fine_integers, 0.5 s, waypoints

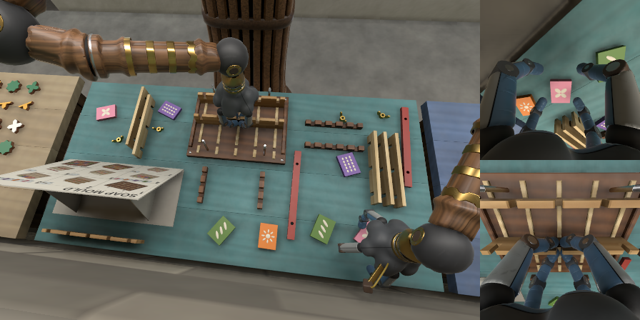R 410 21 884, 0 0 -100, 71 71 0, 14, tips 0 -17 179, 15 -2 178, -2 16 179, -17 2 178. L 774 424 870, 0 0 -100, 15 -99 0, 94, tips 0 57 179, 57 0 179, 0 -57 179, -57 0 179. Base. Camera 804 115 1604, -32 -9 -94, -11 99 -6
40971,2129,88425,12023,28993,-28,1366,0,-1695,17868,1511,-234,17808,-239,1631,17874,-1653,222,17823,77411,42421,86972,31328,2315,32,9443,0,5746,17913,5668,4,17867,-1,-5657,17872,-5661,4,17867,0,0,0

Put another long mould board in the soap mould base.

41000,2117,89179,12015,28994,-26,3233,0,-2718,17827,2707,-32,17853,-53,2729,17829,-2661,39,17784,77410,42414,86979,31329,2315,33,9461,0,5743,17919,5707,4,17875,-1,-5697,17880,-5700,4,17874,2,-11,-3
